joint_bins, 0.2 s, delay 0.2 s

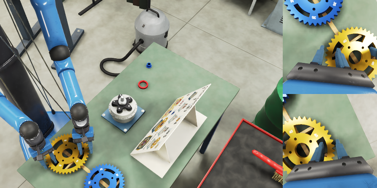R joints 8 -16 106 -6 -71 -162, 399 -282 902, 31 -14 -94, -42 -91 -1, 38. L joints -37 20 64 7 -60 163, 514 -147 913, 26 -34 -91, -79 -62 0, 38. Torso joints 845. Base. Camera 1013 -506 2179, -28 50 -82, 86 51 1

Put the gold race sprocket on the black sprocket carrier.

128 128 127 128 128 128 1 128 128 127 128 128 128 0 128 128 128 128
